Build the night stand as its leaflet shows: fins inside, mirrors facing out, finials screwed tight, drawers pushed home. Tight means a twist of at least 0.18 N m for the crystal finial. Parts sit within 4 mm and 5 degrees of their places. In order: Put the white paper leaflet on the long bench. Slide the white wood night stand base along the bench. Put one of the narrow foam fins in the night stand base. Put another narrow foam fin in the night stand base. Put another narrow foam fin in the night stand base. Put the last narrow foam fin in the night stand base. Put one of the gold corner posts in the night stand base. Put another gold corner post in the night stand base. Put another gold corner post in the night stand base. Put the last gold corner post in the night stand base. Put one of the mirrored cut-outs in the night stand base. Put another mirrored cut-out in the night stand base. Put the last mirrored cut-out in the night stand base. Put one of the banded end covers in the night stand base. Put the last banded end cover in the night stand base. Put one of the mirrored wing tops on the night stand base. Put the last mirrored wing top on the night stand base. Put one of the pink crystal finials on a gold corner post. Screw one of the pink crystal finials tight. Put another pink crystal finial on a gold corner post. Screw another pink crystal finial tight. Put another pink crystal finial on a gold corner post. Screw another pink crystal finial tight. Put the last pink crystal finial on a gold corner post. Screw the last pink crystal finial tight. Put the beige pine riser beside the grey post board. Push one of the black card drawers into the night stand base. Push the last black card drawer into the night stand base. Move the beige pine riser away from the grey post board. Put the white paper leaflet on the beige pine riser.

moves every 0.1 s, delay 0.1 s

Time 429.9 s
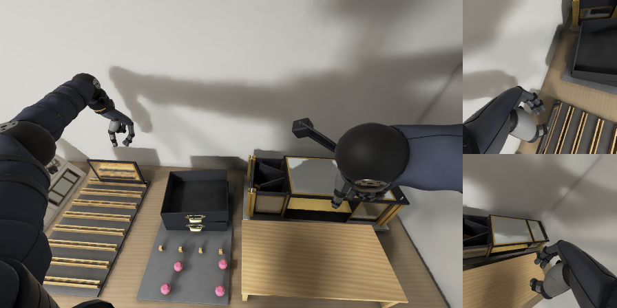C543 R558591315500600500577500564028t515525624i524568626m506568625r490540566l479540560e612528268 L393625400483594471449466420022t515472625i524435625m506434626r490460566l479461560e399564319 E520543

L460514502520470492500e457502461
L465518501519471494500
L475525499516477496500
L487530499512484498500
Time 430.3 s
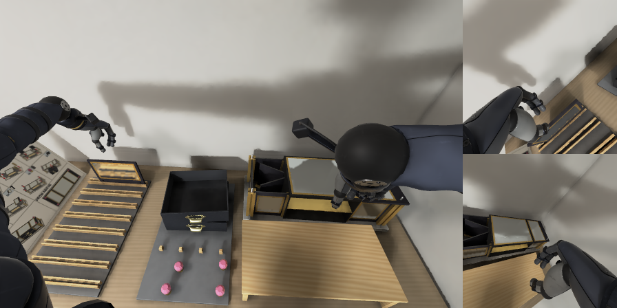C542 R558591315500600500577500564028t515525624i524568626m506568625r490540566l479540560e612528268 L379632402499600492482491402022t515472625i524435625m506434626r490460566l479461560e387565308 E520543

L496529500507491499500
L500523500
L501513500
hold
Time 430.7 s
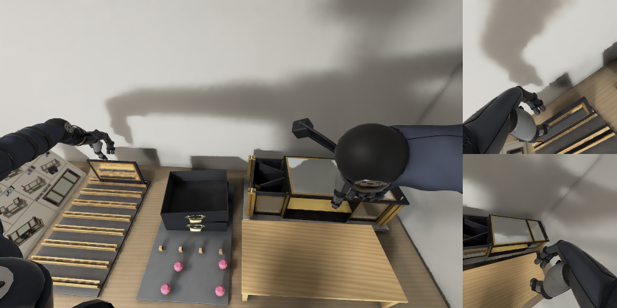C543 R558591315500600500577500564028t515525624i524568626m506568625r490540566l479540560e612528268 L377643402501600500493500400022t515472625i524435625m506434626r490460566l479461560e384569303 E520543

hold
hold
hold
L501508500
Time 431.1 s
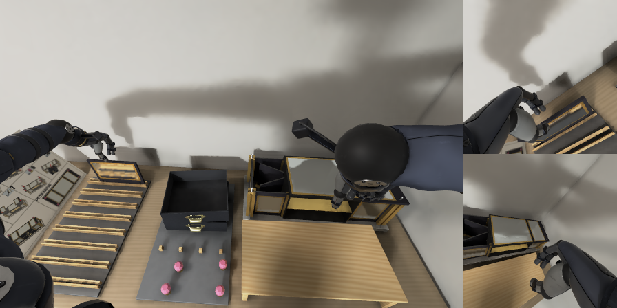C543 R558591315500600500577500564028t515525624i524568626m506568625r490540566l479540560e612528268 L377643402500600500493500400022t515472625i524435625m506434626r490460566l479461560e385569304 E520543

L502516500
L502521499
L502521499
L501520500
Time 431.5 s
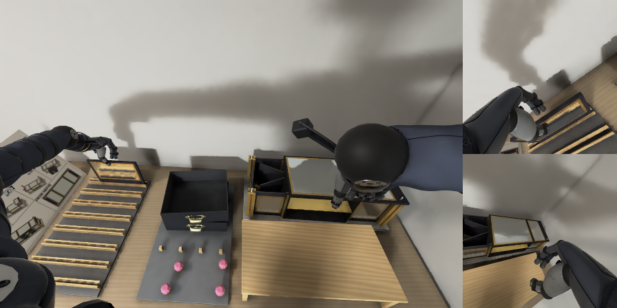C543 R558591315500600500577500564028t515525624i524568626m506568625r490540566l479540560e612528268 L378651401500600500493500400022t515472625i524435625m506434626r490460566l479461560e387573305 E520543

L501517500
L500510500
hold
hold
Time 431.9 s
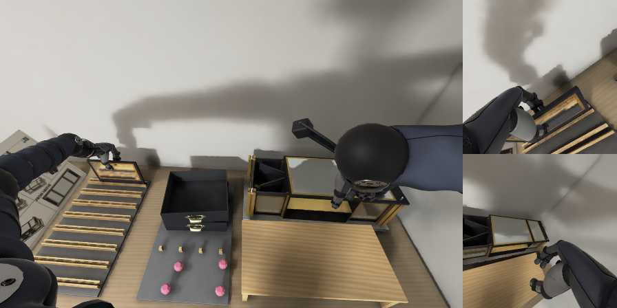C543 R558591315500600500577500564028t515525624i524568626m506568625r490540566l479540560e612528268 L378656402500600500493500400022t515472625i524435625m506434626r490460566l479461560e389576306 E520543

Lt500493500i500504500m500505500
Li500505500m500506500
Lt500493500i500505500m500506500
Lt500493500i500505500m500506500
Lt500494500i500505500m500506500
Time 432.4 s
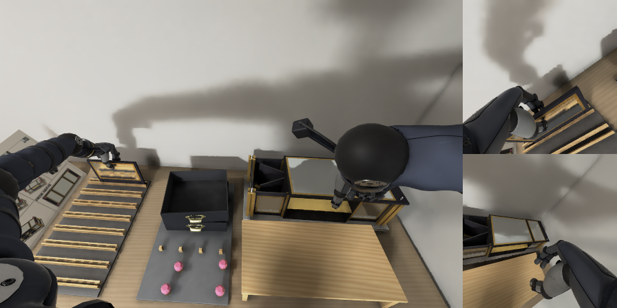C543 R558591315500600500577500564028t515525624i524568626m506568625r490540566l479540560e612528268 L378655402500600500493500400009t515464625i524440625m506441626r490460566l479461560e389576306 E520543

Lt500493499i500505500m500506499
Lt500496499i499502500m500502499
Lt501491497i499502499m500503498r500500499l500500499
Lt501486495i499504498m499505497r500500497l500500498
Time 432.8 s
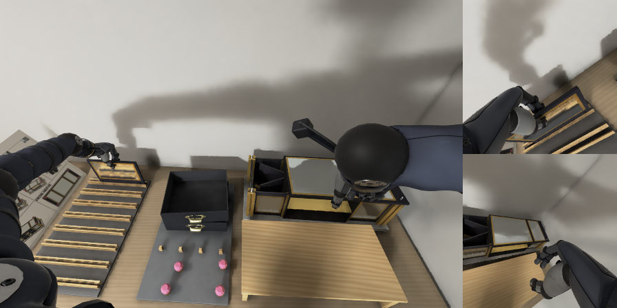C543 R558591315500600500577500564028t515525624i524568626m506568625r490540566l479540560e612528268 L378655402500600500493500400004t515462625i524442626m507443626r490460565l479461559e389576306 E520543

Lt502484495i499506498m499508497l501500497
Lt501486495m499508496r500500497
Lr500500497l501499497
Lr500500497
hold
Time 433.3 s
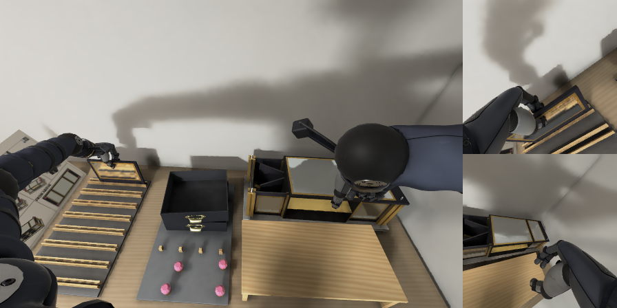C543 R558591315500600500577500564028t515525624i524568626m506568625r490540566l479540560e612528268 L378655402500600500493500400003t515461625i524443626m506443626r490460561l479461556e389576306 E520543

Lm500507497r500500497l500500498
R501499500 L500498500
R505496504500497500500 L500490499r500499497l500500498
R510493508500493500500 L500479499
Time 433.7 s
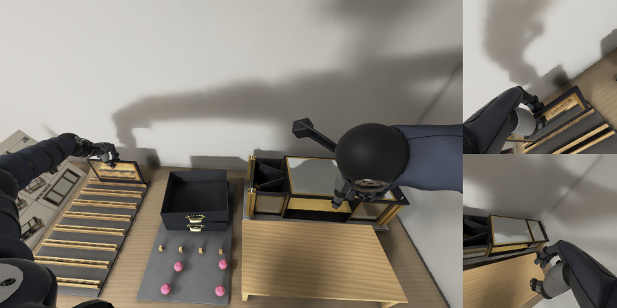C543 R558590316500600500575500566028t515525624i524568626m506568625r490540566l479540560e613528267 L378654402500600500493500400003t515461625i524443626m507443626r491460558l479460553e388575306 E520543

R519492513500487500500 L500463499
R529493516500481500500 L501449500r499499499l500499499
R539495516500474500500 L501439500
R545498514501470500500e534516450 L502436499
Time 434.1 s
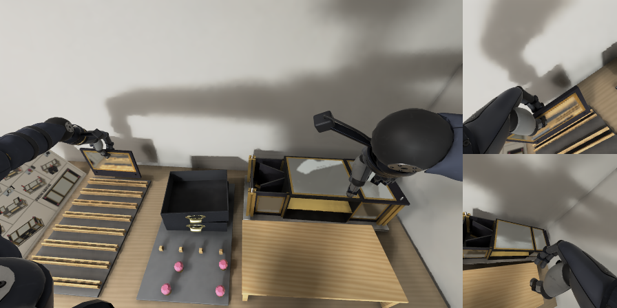C543 R570588322500600499555501584028t515525624i524568626m506568625r490540566l479540560e623531255 L378634402500600500493500400003t515461625i524443626m507443626r490459557l479460552e383566301 E520543

R544503507501471500500e529517450 L501435499r500499499l500499499
R537506500501475500500 L502435499
R525508496500482500500 L509438497
R515508496500489500500 L520442493499499500500
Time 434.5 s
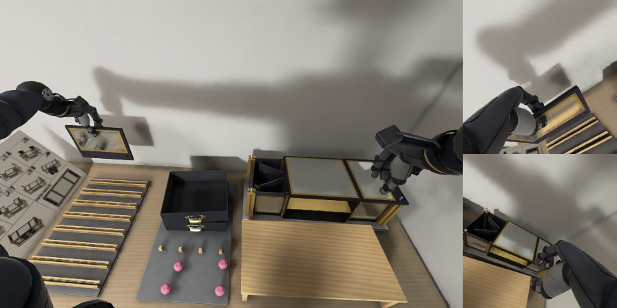C542 R584589324500600500524500597028t515525624i524568626m506568625r490540566l479540560e631537241 L379610402500600501493501400003t515461625i524443626m507443626r490458556l478459551e379560298 E520543

R507505498 L534452488499498500500
L546462484500497500500
L554470481500497500500
L557476479499497500500
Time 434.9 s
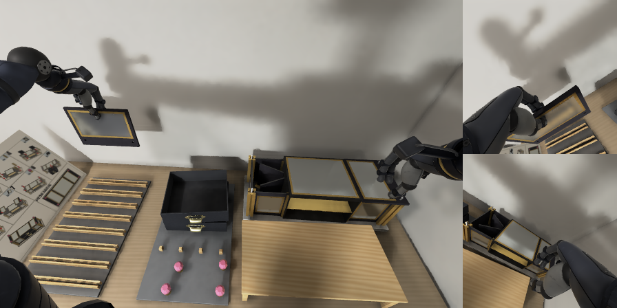C543 R587591323500600500518500598028t515525624i524568626m506568625r490540566l479540560e633540235 L395590396500600501496501400003t515461625i524443626m507443626r490458556l478459551e377556294 E520543

L559482479499497500500
Re500501500 L561487479500498499500e504496507
L562490478500498499500
L561492478499497500500
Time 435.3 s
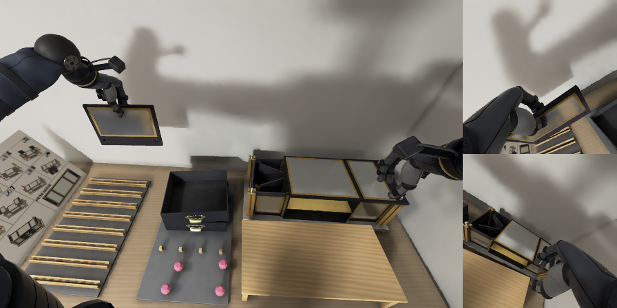C543 R587591323500600500518500598028t515525624i524568626m506568625r490540566l479540560e633540235 L423582385500600501501501400003t515461625i524443626m507443626r490458556l478459551e378554296 E520543

L561495478499497500500
L562496478499498499500
L562499478499498500500
Re500500500 L561501478499497500500e528498531
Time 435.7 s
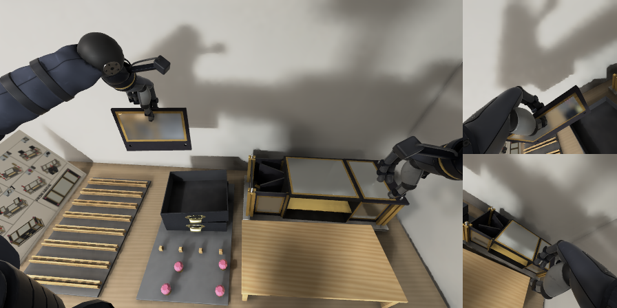C543 R587591323500600500518500598028t515525624i524568626m506568625r490540566l479540560e633540235 L450581376500600500505500400003t515461625i524443626m507443626r490458556l478459551e386555307 E520543

L561503478500497500500e531497532
L561505478500497500500e536499533
L561509477e543502534
L561510478499498500500e548503533
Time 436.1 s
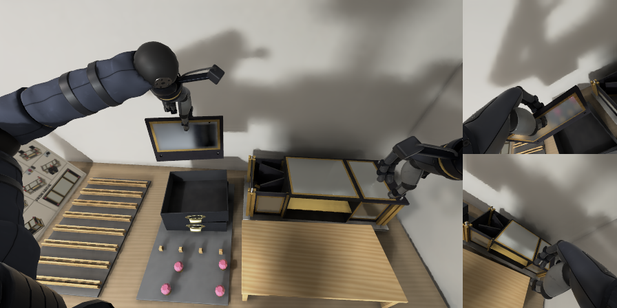C543 R587591323500600500518500598028t515525624i524568626m506568625r490540566l479540560e633540235 L476583366500600500509501400003t515461625i524443626m507443626r490458556l478459551e402554321 E520543

R500501500500499500500 L560514478499497500500e552502530
L559518479500497500500e554501526
L557522479500497500500e553498521
Re500500500 L554527480500497499500i498507497r500499500e551491515
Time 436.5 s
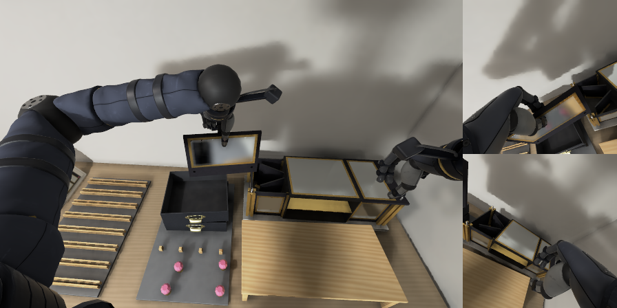C543 R587591323500600500517500599028t515525624i524568626m506568625r490540566l479540560e633540235 L501591357499600500514500401003t515461625i524443626m507443626r490458556l478459551e425555332 E520543

L545534483500498499500e546497510
L534538487500498500500
L520533492
L509525496
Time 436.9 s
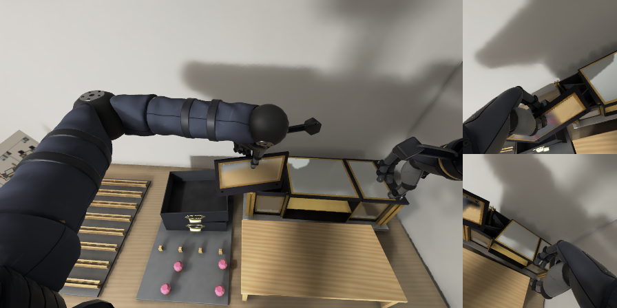C543 R587591323500600500517500599028t515525624i524568626m506568625r490540566l479540560e633540235 L516605351499600500517500401003t515461625i523443625m507443626r490457556l478459551e440557336 E520543

R499499500 L502513499
hold
hold
hold
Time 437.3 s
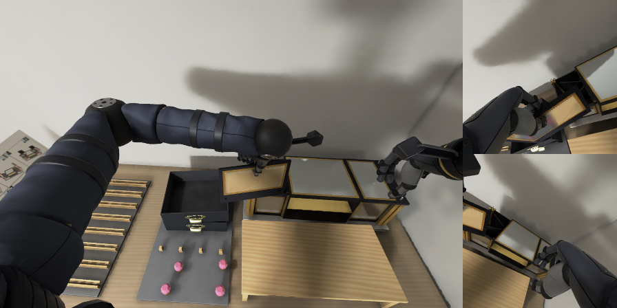C543 R587591323500600500517500599028t515525624i524568626m506568625r490540566l479540560e633540235 L517609351500600500517500401003t515461625i523443625m507443626r490457556l478459551e441559336 E520543

R498500503501499505500t500501500i500498500 L500500500
R495500507502497511500i500499500m500499500
R491502513502495517500 L500500500500499500500
R487504520502494523500e501509502
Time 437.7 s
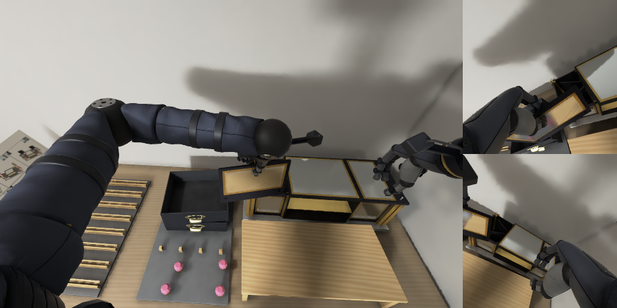C543 R584591326486599501513501599027t515526624i524567626m506567625r490540566l479540560e634542234 L517609351500600500517500402003t515461625i523443625m507443626r490457556l478459551e441559336 E520543

R483506528503492529500
R479510534503491534500
R477515537502491536500
R476519539500492536500
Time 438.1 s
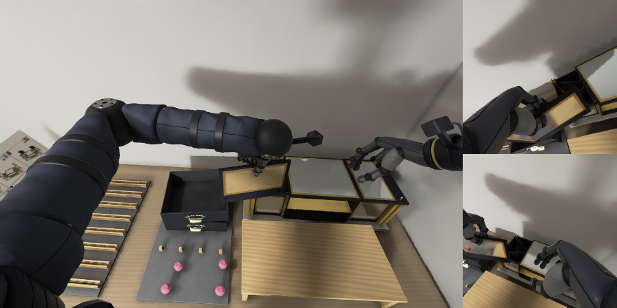C543 R574595339443582499500501600026t515526624i524567626m506567625r490540566l479540560e633552241 L517609351500600500518500402003t515461625i523443625m507443626r490457556l478459551e441559336 E520543

R475526539499492536500
R475534537498492536500
R478542532498493532500
R482548525498494527500e451568533
